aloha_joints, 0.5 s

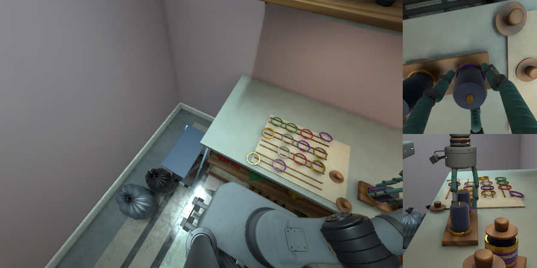R joints 62 -20 60 67 -18 64 -92, 478 -458 58, -2 0 -100, -55 84 1, 67. Torso joints 773. Base. Camera -2 200 789, 43 24 -87, 49 -87 0
[1.088, -0.351, 1.045, 1.164, -0.317, 1.109, -1.610, 0.53, 0.773, 0.000, 0.000, 0.000]

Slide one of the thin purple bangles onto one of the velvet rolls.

[1.092, -0.355, 1.054, 1.176, -0.307, 1.082, -1.600, 0.61, 0.773, 0.000, 0.000, 0.000]
